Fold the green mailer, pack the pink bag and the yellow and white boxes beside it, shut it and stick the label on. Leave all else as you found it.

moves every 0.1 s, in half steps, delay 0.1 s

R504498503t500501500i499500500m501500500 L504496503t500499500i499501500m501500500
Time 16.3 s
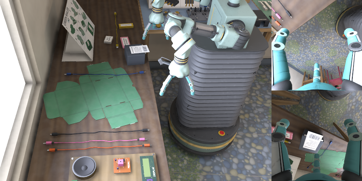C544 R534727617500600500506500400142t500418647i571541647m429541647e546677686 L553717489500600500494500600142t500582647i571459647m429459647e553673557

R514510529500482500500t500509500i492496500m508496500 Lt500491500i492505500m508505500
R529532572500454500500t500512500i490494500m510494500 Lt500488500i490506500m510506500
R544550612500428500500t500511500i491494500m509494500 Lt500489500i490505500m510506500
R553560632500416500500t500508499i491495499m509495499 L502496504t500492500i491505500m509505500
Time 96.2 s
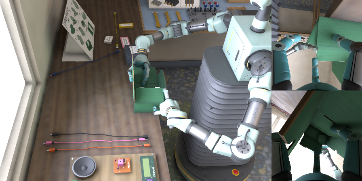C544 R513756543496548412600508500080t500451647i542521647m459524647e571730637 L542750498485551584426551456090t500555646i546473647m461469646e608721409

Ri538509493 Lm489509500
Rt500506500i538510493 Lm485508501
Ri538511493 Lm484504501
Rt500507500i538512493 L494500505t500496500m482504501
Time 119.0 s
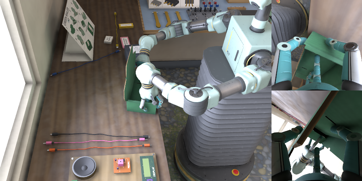C544 R512756543485549414599509488080t500452647i541524647m459524647e573731640 L527759498516599505433514427059t500535646i532483646m464481647e565693444

L501502502498502501500
hold
Lt500499499i499500500
Lm499499500
Lt500493498i491504498m506504499
Lt500484495i481510493m517511495
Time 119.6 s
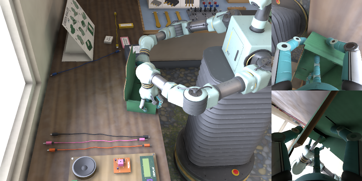C544 R512756543485549414599509488080t500452647i542524647m459524647e573731640 L527759498516599504432514428059t500536646i531482646m464480646e565693444

Lt500476491i472516487m527517489
Lt500475491i471517487m528516489
Li473518487m527513489
L501494506i474519487
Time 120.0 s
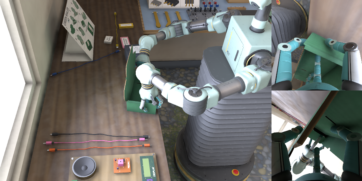C544 R512756543485549414599509489080t500452647i542524647m459524647e573731640 L527760497516599503433513427052t500532645i528482645m468485646e565693444

Lt500478492i474520487m526510489
hold
L501494506
Li475521487
hold
L501494506i475522487m526509489
L501492506
hold
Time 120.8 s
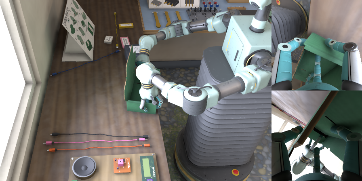C544 R512756543485549414599509488080t500452647i541524647m459524647e573731640 L527759497516599503433513427052t500532645i529482645m468485647e565693444

Li475523487m527508489
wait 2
Li496505498m502498500
Li507496500m502499500
Li509495500
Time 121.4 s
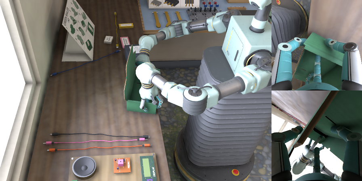C544 R512756543485549414599509488080t500452647i541524647m459524647e574731641 L527759497516599503433513427053t500531645i530481646m468483647e565693444

Rt500502500 Lt500482493i509497499m504505499
Lt500486494i504501499m504506499
Lt500488495i497503500
hold
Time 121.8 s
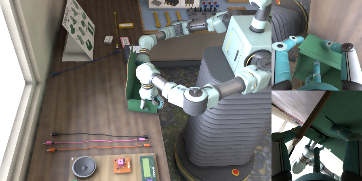C544 R512756543486549414599509489080t500452647i541524647m459524647e574731641 L527759496516599504433513427053t500524644i539478645m470484647e565693443

hold
Ri535510495
Li493502500
Li489503500m502501500
Li487503499m502500500
Li486504498
Rt500501500 Li484504496
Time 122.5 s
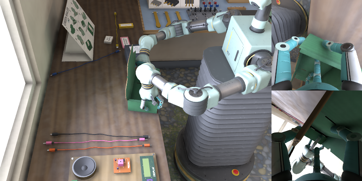C544 R512756543486549414599509489080t500452647i541524647m459524647e574731641 L527759496516599504433514427049t500525644i534480647m470485647e565693443

Lm507502502
hold
Lm506502501
Lm503502500
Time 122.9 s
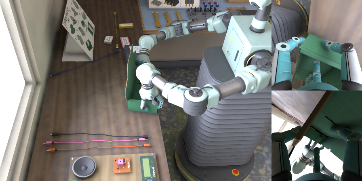C544 R512756543486549414599509489080t500452647i541524647m459524647e574731641 L527759496516599504433514427046t500525644i533480646m474486649e565693443

Lm501501500
hold
Lm501502500
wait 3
Lt500507504i502501500m510504499
Li503502501m509504500
Lt500506504i503502501
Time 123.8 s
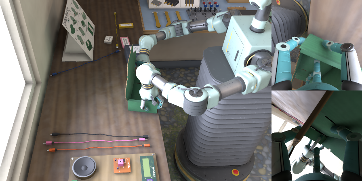C544 R512756543486549414599509489080t500452647i542524647m459524647e573731641 L527759497516599504433514428048t500529647i534480646m477487650e565693444

L500496504t500501502m505503499
Lt500496500i499500500m505502499
Lt500490497i495500499m506503499
Lt500486494i492499498m506503499
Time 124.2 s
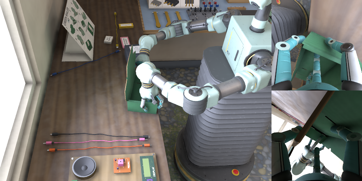C544 R512756543486549414599509489080t500452647i542524647m459524647e573731640 L527759498516599504433514428049t500534649i537481648m481489650e565693444

hold
Lt500496498i498501500
Lt500496498i499503500
Lt500495498i499504500
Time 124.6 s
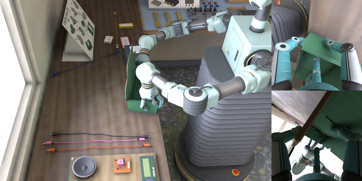C544 R512756543486549414599509489080t500452647i542524647m459524647e573731641 L527759497516599504433514427044t500530647i535479647m484490650e565693444

Ri534510495 Lt500492497i498504499
Lt500489496i497504499
Lt500487496i496504499
L501498502501496502500
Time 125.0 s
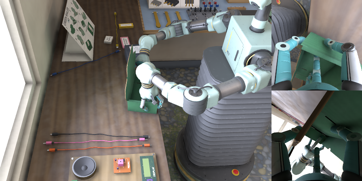C544 R512756543486549414599509489080t500452647i542524647m459524647e573731641 L527759497516599504433514427043t500530647i535481646m484490650e565693444

L502498499501488502500
L503498496501480502500
L504496494498476501500
L504496494498480501500
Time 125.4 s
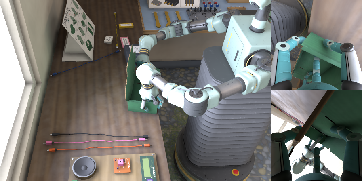C544 R512756543486549414599509489080t500452647i542524647m459524647e573731641 L527759497515599506440514421041t500526646i535481646m484489650e566694442

hold
Lt500506502i499497500
Rt500502499 L500498500500498500500t500511503i499496500
Lt500513503i500495500
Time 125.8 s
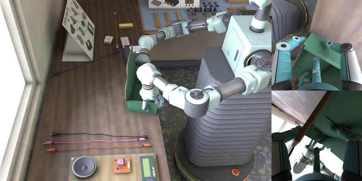C544 R512756543486549414599509489080t500452647i542524647m459524647e573731640 L527759496515599506444514418043t500530647i534480646m484489650e566694441

Lt500504501
Rt500502500 Lt500496499i500501500
Lt500487498i499504500m493498499
Lt500486499m512509494
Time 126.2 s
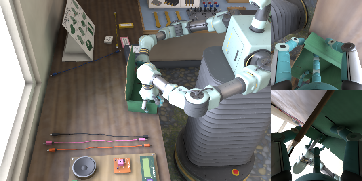C544 R512756543486549414599509489080t500452646i542524647m459524647e573731640 L527758496515599506444514418044t500530647i534479647m484489650e566694442

Lm514510493
Lt500487498i498503500m514510494
Lt500484496i497505500
Lt500482495i495506500
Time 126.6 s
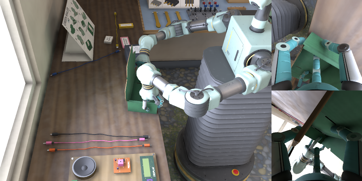C544 R512756543486549414599509489080t500452646i542524647m459524647e573731640 L527759496515599506445513418031t500522648i534480647m493494646e566694441

Lt500481492i494508499
Lt500481490i492509498
Lt500483490i490510496
Ri533510495
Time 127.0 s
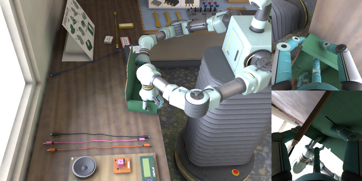C544 R512756543486549414599509489080t500452646i542524647m459524647e573731641 L527759495515599506445513418028t500518647i534480647m494495646e566694441

Rt500503501
Lt500502500i497502499
Lt500503501i496504500
Rt500502500 Li495505499
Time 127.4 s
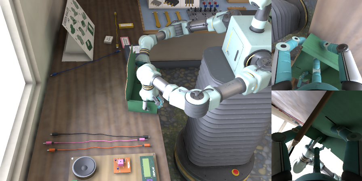C544 R512756543486549414599509489080t500452647i542524647m459524647e573731641 L527759496515599506445513418030t500522647i535481647m494496645e566694441

Lt500498500i493504499
L501498502t500494498i491503498
Rt500502499 Lt500490497i489502498
Lt500487498i486502497m511507492
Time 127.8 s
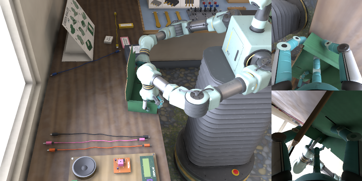C544 R512756543486549414599509489080t500452647i542524647m459524647e573731640 L527759496515599506445513418030t500522648i534482647m494496645e566694441

Li484503496
Li484504496
hold
hold
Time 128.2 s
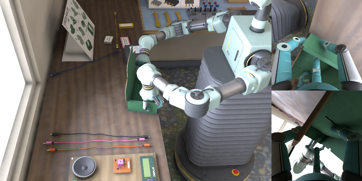C544 R512756543486549414599509489080t500452647i542524647m459524647e573731641 L527759496515599506444513418026t500520649i533480647m496497644e566694441

Li485506496
hold
Rt500501500
Ri533509496
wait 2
L502500504501502513500
Ri533509495 L504500505504502527500
L508500503505504540500
L508502503508504545500
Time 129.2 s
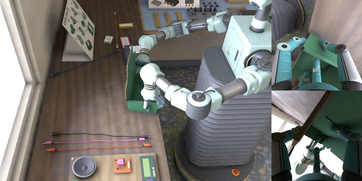C544 R512756543486549414599509489080t500452647i542524647m459524647e573731640 L527759496503600507442507419026t500521650i531481646m496497644e569695437

L507504501508506549500
R504522498 L507504501508506549500
R501514497498506501500t500502500 L505504502507506548500
R499502498498510501500 L504504503507504543500
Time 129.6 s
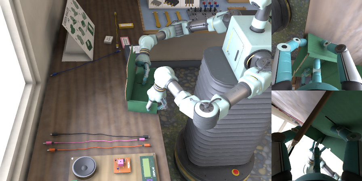C544 R512756543485549414599509489080t500452647i542524647m459524647e573731640 L528759495477597511439494421025t500521650i529480645m496498644e576699428

R496490497498514501500 L502504504505502531500
R494482501498514501500 L501502502i504503503
R495480504498508501500i528509496 L507502492502498508500i505506503
R499482507499500503500i523507496 L517502479500494504500i505509502
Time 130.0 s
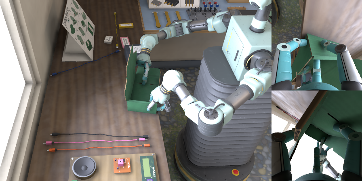C544 R511754543480548415598508482087t500453647i553528647m459524647e574731642 L528759495465593513440489421026t500520650i532480647m496497643e579702424

R502484510501492502500i517504497 L531500461499488503500i503510501
R505484511504488503500i511501498 L542500447501486502500t500492497i499509500m508507494
R502484514504486503500t500499500i505499499 L546500439500484500500i493506499
R499484512501484502500i500497499 L547500436500484500500
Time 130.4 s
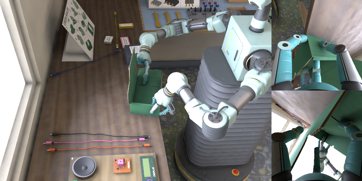C544 R512751545485548414599509488094t500453647i564530646m459524647e573729642 L533759488463592511446488417026t500519649i537486648m497497643e585702418

R496484511500484500500i491497501 L545500439500484500500
R495482509500484500500i482496501 L543500445500484500500
R497482508500486500500i482496501 L539500451500484500500
R498482505500488500500i487497501 L533500458500488500500
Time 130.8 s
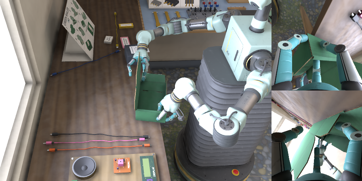C544 R511749546493548413600509497084t500453647i549526646m459524647e571726641 L540759478463592507454488412026t500519649i537487648m497497643e594701411

R499486503i493498500 L522500472500492500500
hold
hold
hold
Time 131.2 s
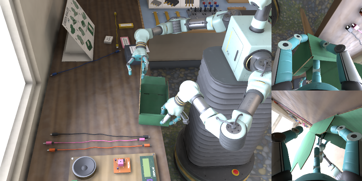C544 R511748547496548413600509500080t500452647i542524646m459524647e570725641 L543760475462592506457488410025t500518649i537488648m497497643e597701409

hold
hold
R504498503
hold
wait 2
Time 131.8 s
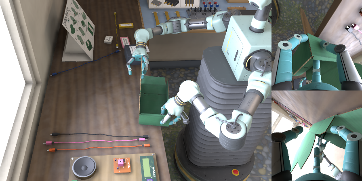C544 R511748547496548413600509500080t500452647i542524646m459524647e570725641 L543759475462593506457488410025t500518649i537488648m497497643e597701409

hold
R534460515t500505500i495498500m504497500
R566426524
R600402520499500498500t500505500i496498500m504497500 L503498501500496500500
R610410495497502493500t500505500i496497500m505497500 L503498501500492500500
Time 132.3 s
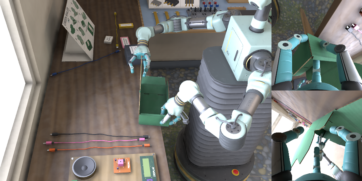C544 R517741549495549413600509500072t500457647i538522646m462522647e574721648 L543759475463593506457488410025t500518649i537488648m497497643e597701409

R591436444491506480500t500505500i496497500m505497500 L501498502500486500500
R558464398487512468500t500505500i496498500m505497500 L501498502501482502500
R529486363482516457500t500505500i496498500m505497500 L499498503501482502500
R509498350481518454500t500505500i496498500m505497500 L499498503501482502500
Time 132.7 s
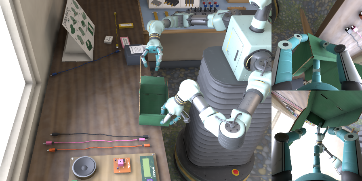C544 R531731539497545411600497495061t500462647i534520646m467519647e572723645 L543759475462593503464488407025t500518649i538488648m497497643e595702410

R504504348481520454500t500505500i496498500m505497500 L501498502500484500500
R502506349482520453500t500505500i496498500m505497500 L501498502500488500500i491492498
R500506350484518457500t500505500i496498500m505497500 Li492491498
R496508350483516459500t500505500i496498500m505497500 Li492491498
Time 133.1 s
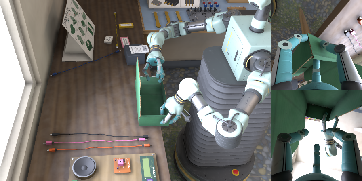C544 R531731513498535406594469486048t500469647i530517646m473515647e564731625 L542759475462592499472488405025t500518649i536485648m497497643e594702412

R489514348487514468500t500505500i496498500m505497500 L502498499500498500500i489493497
R483518349492510477500t500505500i496497500m505497500 Li486496496
R474520353495506489500t500505500i496497500m505497500 Li485501497
R471522363497504495500t500505500i496497500m505497500
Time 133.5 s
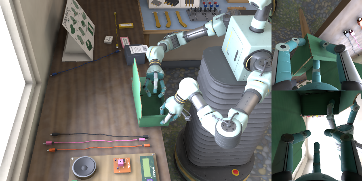C544 R528734487497529404586452483036t500475647i525515646m479512647e561735601 L542759475462593499473488404025t500518649i530475645m497496643e594702412

R478516405t500505500i496498500m505497500
Rt500505500i496498500m505497500
R495500489t500505500i496498500m505497500
Rt500505500i496498500m505497499
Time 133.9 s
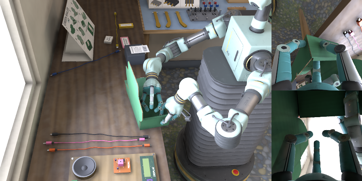C544 R525737472497528404585450482024t500482647i520512646m484509647e560735589 L542759475462593499473488404025t500518649i527475646m496497643e593702412

Rt500505500i496498500m506497499
Rt500505500i496498500
Rt500505500i496498500
Rt500503500i496497500
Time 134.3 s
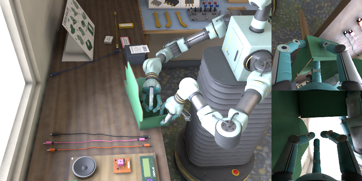C544 R525737472496528404585450482012t500488647i516509647m490506646e560735589 L542759475462593499473488404025t500519649i527475646m496497643e593702412

R502496504i496497500 L502498504
Ri496497500
Ri495498500
Rt500503498i496498498m504498498
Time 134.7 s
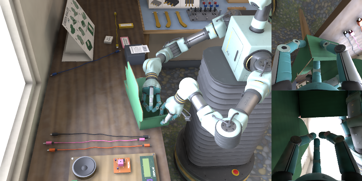C544 R524737472496528404585450482006t500490647i511506647m491505646e560735589 L542759475462593499473488404025t500519649i527475646m496497643e593702412

R504496503t500500499i498499500m500500501
Rt500499500m500500501
Rt500499501 L502498504
R503504496500492500500
R501516484501480502500
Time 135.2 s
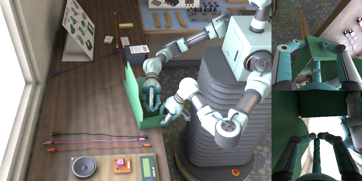C544 R525737472496528404585450482004t500490646i509505647m492505647e560735589 L542759475462593499473488404025t500519649i527475646m496497643e593702412

R502526475500470500500
R503536472500470500500
R504538480498476501500
R505536491
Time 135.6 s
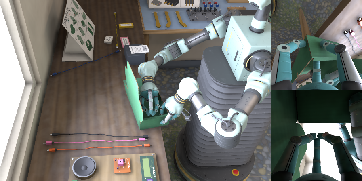C544 R525742468511529405587450495004t500490647i509505647m492505647e560733580 L542759475462593499473488404025t500519649i527475646m496497643e593702412

R504530498
R501524502
R501520502
R501522502
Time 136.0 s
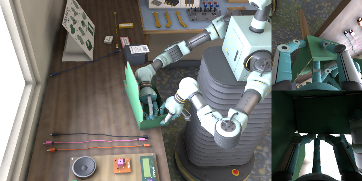C544 R525747467515528405587451499003t500490647i505508646m491505647e561734578 L543759475462593499473488404025t500519649i527475646m496497643e593702412

R503526501i504497501
R503532501i505497501
R505534502t500497501i507494501
R505532502i508493501
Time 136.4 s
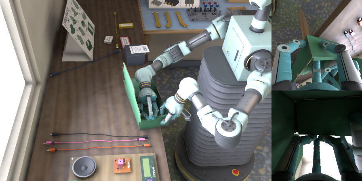C544 R525747467515527405587451500003t500493645i503511646m491505647e561734577 L543760475462593499474488404025t500519649i527475646m495497644e593702412

Rt500495502i509492501
Rt500494502i511491502
Rt500493503i511490502
Ri512490502
R505532502t500492504i513489503
R505536502i514488503
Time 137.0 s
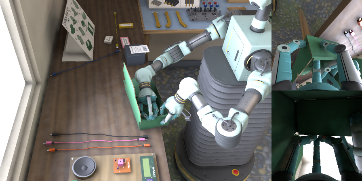C544 R525747467515527405587451500003t500493645i503510645m490505647e561734577 L543760475462593499474488404025t500519649i527475646m495497644e593702412

R505540502t500491504i515488503
R504546503t500491504i516487502
R504550503t500490504
Ri517486501
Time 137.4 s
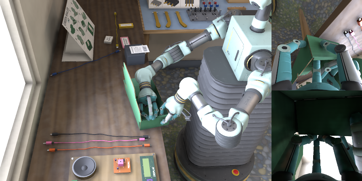C544 R525747467515527405587451500003t500493645i504510646m490505647e561734576 L543759475462592499474488404025t500519649i526475646m495497644e593702412

Rt500489505i518485502
Ri519484502
Rt500488505i520484502
Rt500487505i521483502
Ri522482501
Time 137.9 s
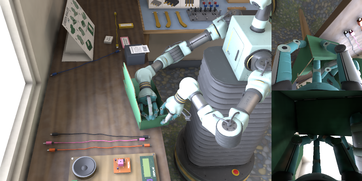C544 R525747467515526405587451500003t500493646i504510646m490505647e561734576 L543759475462592499474488404025t500520649i526475646m495498644e593702412

R504540503t500486505
R504524503i523481501
R504506503t500485505i524481501
R504488503t500486505i524483502
R501484502i524484501
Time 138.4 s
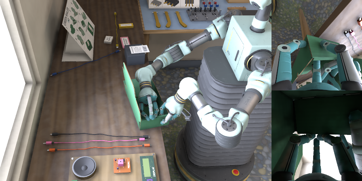C544 R525746467515528405587450499009t500482649i508503646m491505647e560733577 L543760475462593499473488404025t500519649i526475646m495497644e593702412

R500488504t500496501i521486501
Rt500508498i518487500 Li506510501
Rt500511496i512492500 Li507510502
Rt500510497i509493500 Li506510502
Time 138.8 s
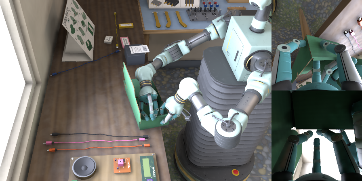C544 R525743466515528405587450499013t500485649i519497648m491505647e560732578 L542759475462593499473488404025t500519649i532480647m496497644e593702412

Rt500505498i507495500 Li504511500
Ri505495499 Lt500484495i500510499m507505494
Ri504496499 Lt500479490i495507497m511508491
Ri503497500 Li490501497
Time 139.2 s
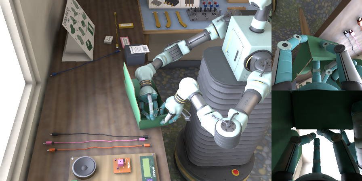C544 R525744466515528405587450499009t500490647i517498647m491505647e560732578 L542759475462593499474488404026t500516649i537486647m496495644e593702412

Ri502497500 Lt500482491i486497497m512510491
Ri501498500 Li483496497
Ri500498499 Lt500484492i481498496
Ri499498499 Li481499496
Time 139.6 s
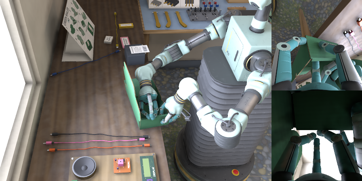C544 R525744467515528405587450499008t500490647i516499648m491505647e560732578 L542759475462593499474488404024t500514648i532479647m495494644e593702412

Ri498499499
Ri498499499
Ri498500499
R504498503500500500500i498500500
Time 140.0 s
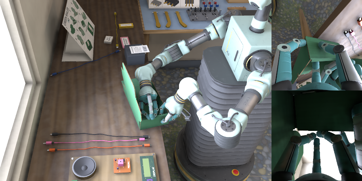C544 R525745467515528405587451499006t500490647i512500647m491505647e560733578 L542759475462593499473488404024t500514647i529476646m494493645e593702412

Ri498501500
Ri499500500
Ri498504500
Ri497504500
